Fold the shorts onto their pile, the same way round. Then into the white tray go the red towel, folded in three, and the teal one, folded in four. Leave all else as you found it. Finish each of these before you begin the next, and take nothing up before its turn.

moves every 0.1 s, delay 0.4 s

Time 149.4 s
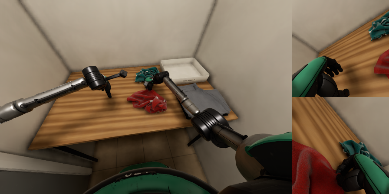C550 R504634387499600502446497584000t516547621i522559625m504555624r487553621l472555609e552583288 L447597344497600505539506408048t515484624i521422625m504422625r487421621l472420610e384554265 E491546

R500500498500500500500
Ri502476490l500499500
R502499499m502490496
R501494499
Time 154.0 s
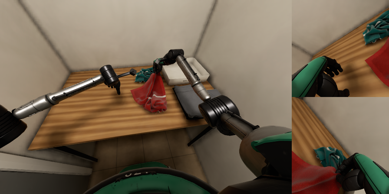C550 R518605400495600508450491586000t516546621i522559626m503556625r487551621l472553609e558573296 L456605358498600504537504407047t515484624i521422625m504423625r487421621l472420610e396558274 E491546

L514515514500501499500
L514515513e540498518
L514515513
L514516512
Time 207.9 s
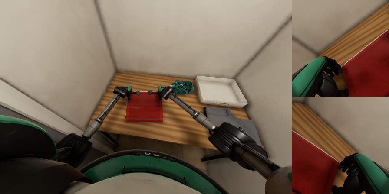C552 R526652373500600509502491600046t515517624i521577625m504577625r487578621l472580609e567584267 L466652375501600509495510401045t515484625i521423626m504423625r487423621l472420609e430598263 E509552

R495508493503496500500 L504507493503503500500
R495509493503496500500 L504508493503504500500
R495509493503496500500 L504510493503504499500
R496510493503497500500 L503510494503503499500
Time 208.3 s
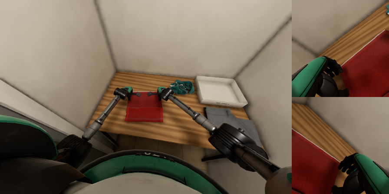C552 R525653372500599511500489599046t515517624i521577625m504577625r487578621l472580609e567585266 L467654373501599511492511401045t515484625i521423626m504423625r487423621l472420609e430598262 E509552

R497510493502498500500 L503510494503502500500
R497510493502498500500 L503510494502502500500
R498510493502498500500 L502511494502501500500
R499510493502499500500 L501511494
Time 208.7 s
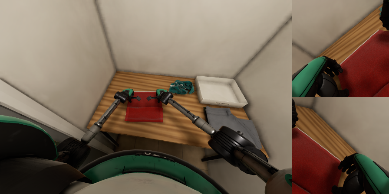C552 R523657371499599516494484599046t515517624i521577625m504577625r487578621l472580609e566586264 L469657372502599515487515402045t515484625i521423626m504423625r487423621l472420609e429599259 E509552

R499511494 L501512495502500499500
R500512495501500500500 L501512496e508495518
R501512494501500500500 L501512496e507495520
R500510493 L500509496501500500500e507495519
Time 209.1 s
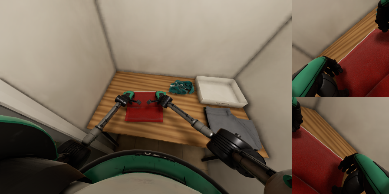C552 R522662369499598519492481598046t515517624i521577625m504577625r487578621l472580609e565588263 L470662370503598518485518403045t515484625i521423626m504423625r487423621l472420609e430599258 E509552

R500506492 L500506494e506496516
R500501490 L499503491
R500500487 L499501488
R500500485 L499500486
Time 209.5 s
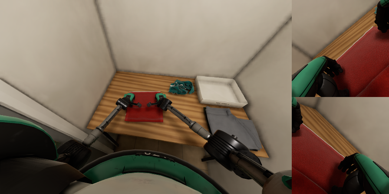C552 R522667368499598520492480598046t515517624i521577625m504577625r487578621l472580609e563589262 L471667369503598520485520403045t515484625i521423626m504423625r487423621l472420609e431599257 E509552

R500501484 L500501485
R500501485 L500501486
R499501486 L500501487
R499500487 L499500488
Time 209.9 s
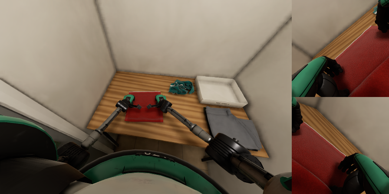C552 R522667365499598520492480598046t515517624i521577625m504577625r487578621l472580609e563590260 L471668366503598520485521403045t515484625i521423626m504423625r487423621l472420609e430600255 E509552

R500500488 L500500488
R500500489501500500500e497495509 L500500489
R500501491e496495511 L500500492
R500501493e493495511 L500501494
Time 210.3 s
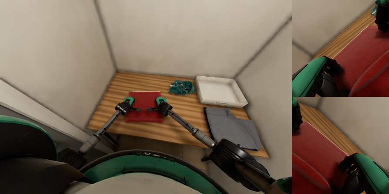C552 R522667360499598520492480598045t515517624i521577625m504577625r487578621l472580609e566592255 L471668361503598520485521403045t515484625i521423626m504423625r487423621l472420609e428601251 E509552

R499501495e491496512
Rt500499501 L500500497
hold
hold
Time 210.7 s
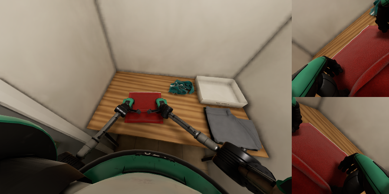C552 R522667357499598521492479597045t515517624i521577625m504577625r487578621l472580609e569593253 L470667358503598520485521403045t515484625i521423626m504423625r487423621l472420609e428601247 E509552

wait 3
Rt499499499 L500500499
Lt500500499
hold
hold
Rt500499500
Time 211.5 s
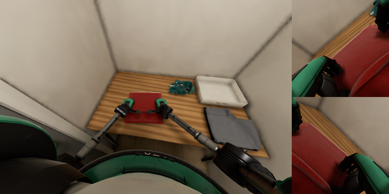C552 R522667357499598521492479597045t515517625i521577625m504577625r487578621l472580609e569593252 L471667357503598520485521403045t515484625i521423626m504423625r487423621l472420609e427601247 E509552

Lt500500501
R500499496 L500500497
R500498495 L500498496
R500497494 L500497494
R500496494499499500500 L500496493500500501500
R499494494 L500494493
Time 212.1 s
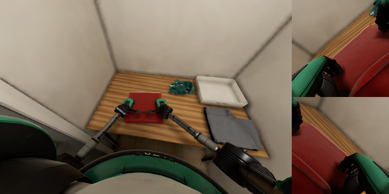C552 R522667357499598521492479597046t515516624i521577625m504577625r487578621l472580609e569593252 L471667358503598520485521403045t515483624i521423626m504423625r487423621l472420609e427601247 E509552

R499493494 L500493494
R500493494t500500501 L500493495
R500492496499500500500 L499492496
R499491496t500501500 L499491497
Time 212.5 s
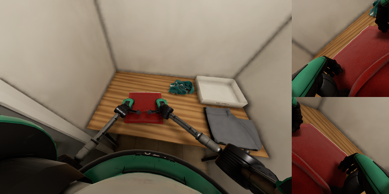C552 R522665355498598520491479597046t515516624i521577625m504577625r487578621l472580609e571593251 L471665356503598520485521403045t515483625i521423626m504423625r487423621l472420609e427601245 E509552

R500491496 L499492497499500500500
R500492497499500500500 L500492497
R500492498 L500492497499500500500
R500491498 L500492498
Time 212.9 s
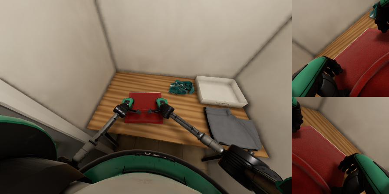C552 R522662354498598520491480598046t515516625i521577625m504577625r487578621l472580609e573593251 L470662355503598520485521403045t515483625i521423626m504423625r487423621l472420609e425601244 E509552

R500492498499500500500 L500492499499500500500
R500493500 L500492501
R499493501499500500500 L499493502499500500500
R500493503 L498493503499499500500
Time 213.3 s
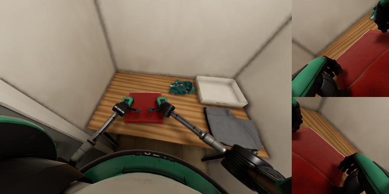C552 R522658354498598519491481598045t515517624i521577625m504577625r487578621l472580609e575592251 L470658354503598519485519403045t515483625i521423626m504423625r487423621l472420609e424601243 E509552

R500493504498501500500 L498493504499499500500
R500494504 L499494504
R500495503 L499495504499500501500
R500497502499500499500 L499497503
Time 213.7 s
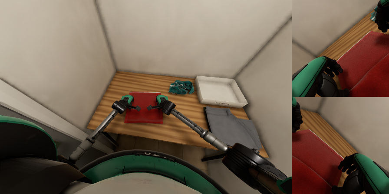C552 R522654355498598518492482598045t515517624i521577625m504577625r487578621l472580609e576591252 L470654355503598517485518403045t515483625i521423626m504423625r487423621l472420609e423600245 E509552

R500498501 L499498502499499500500
R499499500
hold
hold
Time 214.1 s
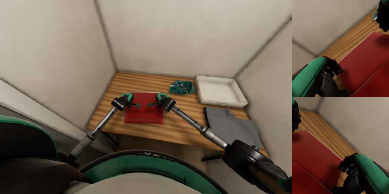C552 R522652357498599516493484598045t515517624i521577625m504577625r487578621l472580609e576590254 L470652358502599516486516402045t515483625i521423626m504423625r487423621l472420609e423600247 E509552

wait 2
R501502499499501500500i500499500r500499500 L499502500499499500500
R502504501498502500500i501500500r500498500l500499500 L498504503498498500500t500499500i500501500m500501500r500501500l500501500
R503506504497503500500t500505500i500498500m500499500 L496506506497498500500
R504508506496504500500t500502500i500498500m500498500r500498500l500498500 L495507508496497500500t500498500i500502500m500502500r500502500l500502500
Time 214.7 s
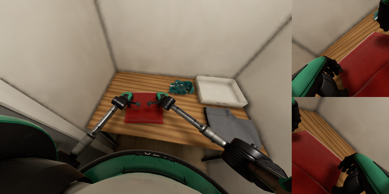C552 R522651358499599515493485599045t515517624i521577625m504577625r487578621l472580609e575590255 L470651359502599515486515402045t515483625i521423626m504423625r487423621l472420609e423600248 E509552

R504509506496504500500t500505500i500497500m500499500 L495509508496496500500t500495499i500503499l500502500
R504510506495504500500t501510498i500494499m500497499r500498500l500498500 L495511508496496501500t500498500i500502500m500502500r500502500l500502500
R504511505496504500500t500501500i500499500m500500501 L496512507496496501500
R504512504497504500500t500497500m500499500 L496512506497497500500l500501500
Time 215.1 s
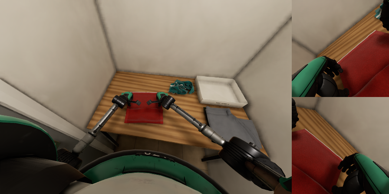C552 R523653359499599513495487599044t515518624i521577625m504577625r487576621l472579609e573590257 L469653361501599513488513401044t515483625i521424626m504424625r487423621l472421609e424600251 E509552

R502513502498502500500 L497512504498498500500
R501512500498501500500m500499500 L498513502499499500500
R501512499 L499514500
R501513498 L499514498
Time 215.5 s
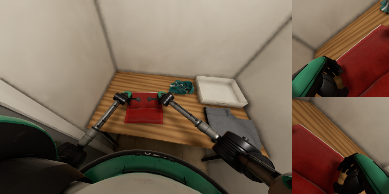C552 R525657363499600506501494600033t515525624i521572625m504574625r487574621l472577609e569588261 L467657364500600506494506400039t515480625i521426626m504426625r487425621l472423609e428599256 E509552

R500513497 L500513498500500500500
R500511496 L500512498
R500508496 L500509498
R500506496 L499506498
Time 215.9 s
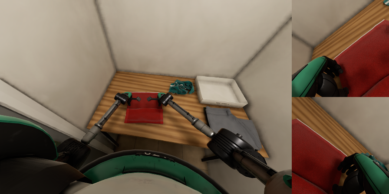C552 R526663364499600503504497600039t515520624i521574625m504574625r487574621l472577609e565588263 L466663366500600504496504400039t515480625i521426626m504426625r487425621l472424609e430599259 E509552

L500503498
hold
hold
hold
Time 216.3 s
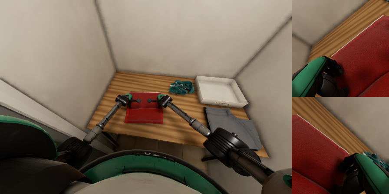C552 R526668364499600503504497600039t515520624i521574625m504574625r487574621l472577609e562588264 L466668367500600503496503400039t515480625i521426626m504426625r487425621l472424609e431599260 E509552

hold
hold
hold
R501499497
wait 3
L499501498
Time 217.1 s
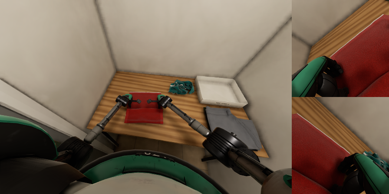C552 R526669364499600503504497600039t515520624i521574625m504574625r487574621l472577609e562588264 L466669367500600504496504400039t515480625i521426626m504426625r487425621l472424609e432599260 E509552

R500500496 L499503498
R500502496 L499504498
R500502496 L500504498
R500501496 L500503498
R499501496 L500504497
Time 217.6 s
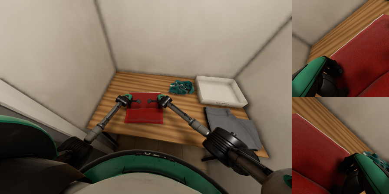C552 R526669365499600503504497600039t515520624i521574625m504574625r487574621l472577609e562588264 L466669367500600504496504400039t515480625i521426626m504426625r487425621l472424609e432599260 E509552

R499501496
R500501496 L499504497
R501502497 Lt501499500
R500502497
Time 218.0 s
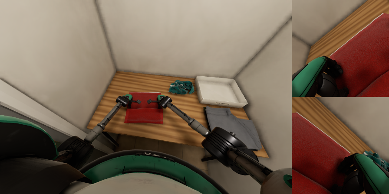C552 R526670365499600503504497600039t515520624i521574625m504574625r487574621l472577609e561588264 L466670367500600504496504400039t515481625i521426626m504426625r487425621l472424609e432599261 E509552

R500501496
L499505498t501499499i501500499
R499501496t499500501
hold
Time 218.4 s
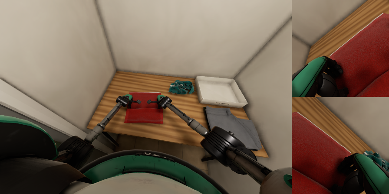C552 R526671365499600503504497600039t515520624i521573625m504574625r487574621l472577609e560588265 L466670367500600504496504400039t514480625i521426626m504426625r487425621l472424609e432599261 E509552

Lt502499500
L499504498t501497500m500501500r500505500l500505500
Rt497499500 Lt501492500i499503500m500502500r500506500
Rt496498500 Lt501487498i499506499m500504499l500504500
Ll500502500
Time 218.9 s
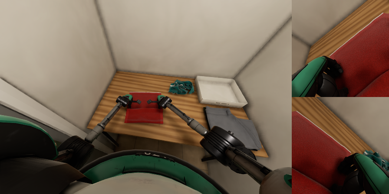C552 R526671365500600503504497600038t517521624i521574625m504574625r487574621l472577609e560587266 L466670367500600504496504400039t514480624i521426625m504426625r487425621l472424609e433599262 E509552

Rt495498500 Lt501494499i500504500m500503500r500502500l500503500
Lt500501501i500501501r500503500l500503500
Lt500503502l500503500
Rt497500500r500497500l500496500 Lt500503501
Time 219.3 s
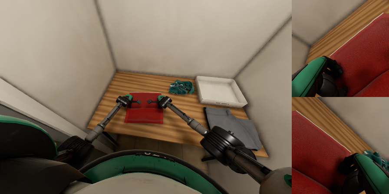C552 R526671365500600502504498600038t517521624i521574625m504574625r487574621l472577609e560587266 L466670367500600504496504400031t515475623i521429625m504428625r487431621l472428609e433599261 E509552

R498500496t499509499i500495500m500498500r500494500l500494500 Lt500504501i500499500r500499500l500499500
Rt500517496i500491498m500496499 L499505497t500507501i500497500m500498500r500495500l500495500
R497499497t501521495i499489498m500494499l500497500 Lt500508501i500496500r500494500l500494500
Rt501514496m500495499r500497500l500497500 Lt500509502m500497501
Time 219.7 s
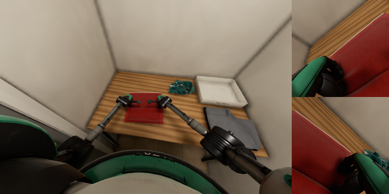C552 R526671365500600502505498600038t516520624i521573625m504573625r487574621l472576609e560587266 L466670367500600504496504400023t515470623i521432625m504431625r487434621l472432609e433599261 E509552

R497499497t500502500i500497500m500497500r500496500l500496500 L499505497t500509502i500497501m500497501
Rt499495503i500501501r500496500l500495500 Lt500509502
R499499496t499492503r500497500 Lt500510501m500498501
Ri500502501m500499501r500497500l500497500 Li501499500
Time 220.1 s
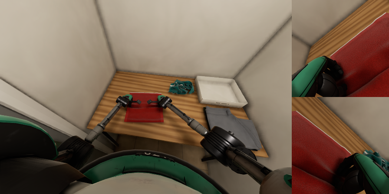C552 R526671365500600503504497600013t517538621i521564624m504568624r487568621l472570609e560588265 L466670367500600504496504400027t515472623i521430625m504430624r487429621l472427609e432599261 E509552

R498500496t499494502 Lt501509501
L498505496t501508501
Rt499495502r500499500l500499500
Lt500503501i500501500r500502500l500502500
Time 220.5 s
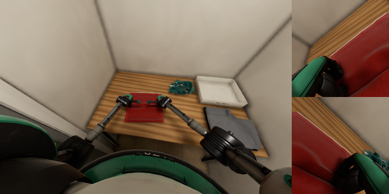C552 R526671365500600503504497600014t516536622i520563624m504566624r487564621l472565609e560588265 L466670368500600504496504400033t515476624i521428626m504428625r487428621l472426609e433599261 E509552

Rt498493502i500503501m500502501r500502500l500502500 Lt501490498i499506499m500503499r500505500l500505500
Rt498490502i500505501m500503501r500507500l500507500 Lt501480495i499511498m500506498
R497499496t498489502i500506501m500504501r500508500l500508500 Lt502474493i499513497m500508498r500504500
Rt498488502m500504501 Lt501483495m500506499r500503500l501503500
Rt498488501i501505500m500504501 Lt500497500i500504499r500504500l501504500
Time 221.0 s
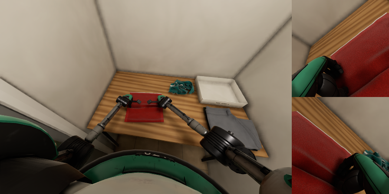C552 R526671365500600503504497600015t517535623i521564625m504565624r487561621l472563609e560588265 L467670368501600504496504400036t515479624i521428625m504428626r487429621l472428609e433599261 E509552

R496499496t498488501m499504501 L499504498t499504503i500501501m500502501r500505500l500505500
Rt498488501i500504500 L499505497t499507503i500499501m500501501
Rt498490501 Lt499506502m500501501r500503500l500503500
R496499497i500503501 Lt499506502r500503500l500503500
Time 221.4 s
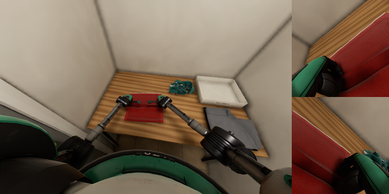C552 R527671365500600503505497600022t516531623i521568625m504568625r487569621l472571609e560588265 L466671367500600504496504400005t517457619i520439623m504435623r487435621l472433609e433599261 E509552

Rt500503500i500499500m501500500r500496500l501496500 Lt499506502
R497499496t502512498i500495499m501497499 Lt499506502i500498501m500500501
Rt502519496i500491498m500495499l500497500
R497499497m500496499 Lt500506502
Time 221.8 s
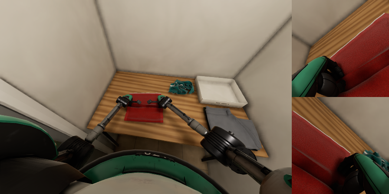C552 R526671365500600503504497600033t514523624i521571625m503570625r487570621l472572609e560588265 L466671367500600505496505400009t516462622i520439624m504436624r487439621l472437609e433599261 E509552

Rt501513496i500492498m500496499r500498500l500498500 Li501498501
Rt501505499i500495499m500497500r500497500l500497500 Lt500507502i501497501m500498501r500497500l500497500
R499499496t500498502i500499501r500497500l500497500 Lt500509502i500495501m500496501r500493500l500493500
R499500496t499495503i500501501m500499501r500497500l500497500 L499505496t500510502i500494501m500495501r500491500l500491500
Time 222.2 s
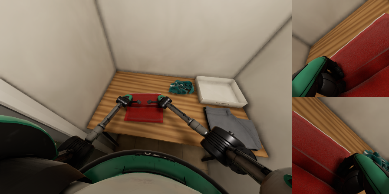C552 R526671365500600503504497600015t516536621i521565624m504566624r487566621l472568609e560588265 L466671367500600505496505400011t515464623i520439624m504437624r487441621l472439609e433599261 E509552

Rt499494503r500497500l500497500 Lt500510502i500494501m500495501
R498500497t499494502i500502501r500497500l500497500 Lt500511502i500495501m500496501
Rt499494502 Lt500510501i500496500
Rt499494502m500500501r500498500 Lt499510501m500497500
